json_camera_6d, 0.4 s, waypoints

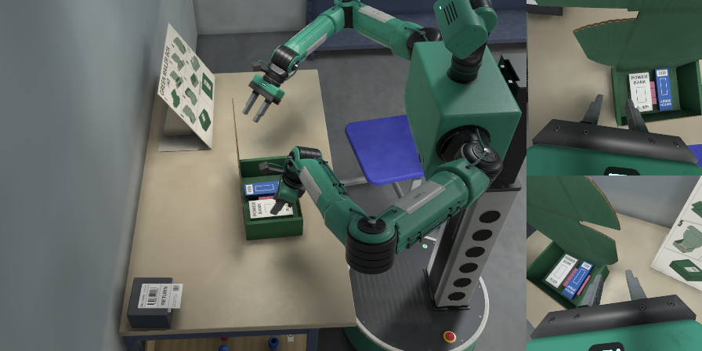R -39 -199 1866, -52 83 21, -66 -54 52, 42. L 37 81 1638, -35 57 74, 17 -74 65, 42. Base. Camera 1441, -3 -68 -74
{"right": {"position": [-0.039, -0.199, 1.866], "rotation": [-0.545, -0.137, -0.827, -0.657, -0.544, 0.522], "gripper": 0.042}, "left": {"position": [0.037, 0.081, 1.638], "rotation": [-0.923, -0.349, -0.163, 0.166, -0.741, 0.651], "gripper": 0.042}, "base": [0.000, 0.000, 0.000]}

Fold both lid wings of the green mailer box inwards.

{"right": {"position": [-0.039, -0.199, 1.866], "rotation": [-0.548, -0.129, -0.826, -0.656, -0.547, 0.520], "gripper": 0.042}, "left": {"position": [0.004, 0.117, 1.577], "rotation": [-0.655, -0.706, -0.271, 0.463, -0.658, 0.594], "gripper": 0.042}, "base": [0.000, 0.000, 0.000]}
